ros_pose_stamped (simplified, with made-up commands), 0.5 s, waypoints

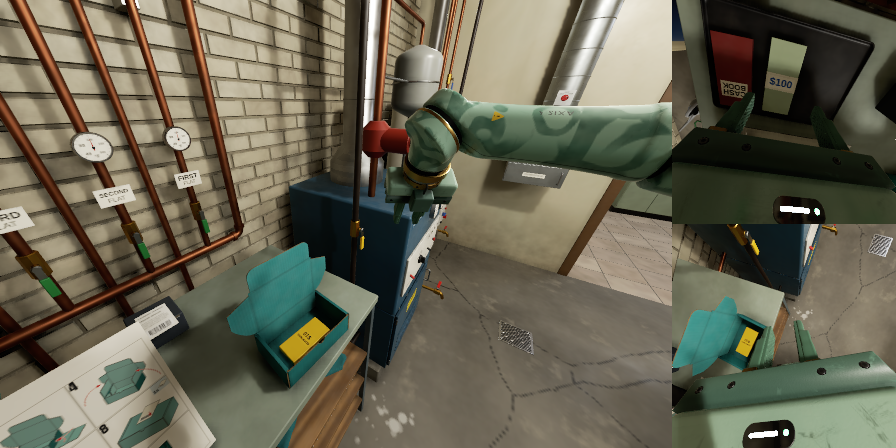R 572 -104 1266, 48 0 -88, 1 -100 1, 28. L 264 712 982, -1 0 -100, 86 -50 -1, 79. Base. Head 5 28. Camera 133 8 1477, 88 8 -47, 9 -100 0
right_pose: {position: {x: 0.5718, y: -0.1039, z: 1.2662}, orientation: {x: 0.969, y: 0.005, z: 0.247, w: 0.002}}
right_gripper: {position: 0.0280}
left_pose: {position: {x: 0.2636, y: 0.7119, z: 0.9824}, orientation: {x: -0.867, y: -0.498, z: 0.003, w: 0.004}}
left_gripper: {position: 0.0787}
base: {forward: 0.0000, left: 0.0000, turn_left: 0.000}
head: {pan: 0.086, tilt: 0.489}

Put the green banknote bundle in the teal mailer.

right_pose: {position: {x: 0.5720, y: -0.1040, z: 1.2662}, orientation: {x: 0.969, y: 0.005, z: 0.247, w: 0.002}}
left_pose: {position: {x: 0.2595, y: 0.7163, z: 0.9583}, orientation: {x: -0.867, y: -0.498, z: 0.000, w: 0.005}}
